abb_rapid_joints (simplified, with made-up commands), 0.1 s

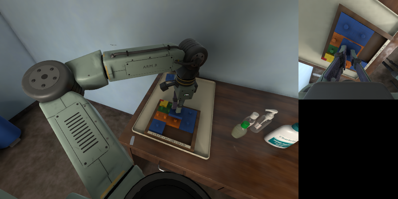R joints -70 107 77 124 -111 -91 10, 606 29 92, 1 0 -100, -91 -40 -1, 10. Torso joints 567. Base. Camera 231 27 517, 65 23 -73, 34 -94 0
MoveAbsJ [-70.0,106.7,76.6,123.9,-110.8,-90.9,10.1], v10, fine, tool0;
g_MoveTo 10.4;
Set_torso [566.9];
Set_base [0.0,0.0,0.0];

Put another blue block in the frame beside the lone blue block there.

MoveAbsJ [-75.8,106.2,72.9,132.1,-113.6,-91.1,7.2], v400, fine, tool0;
g_MoveTo 6.9;
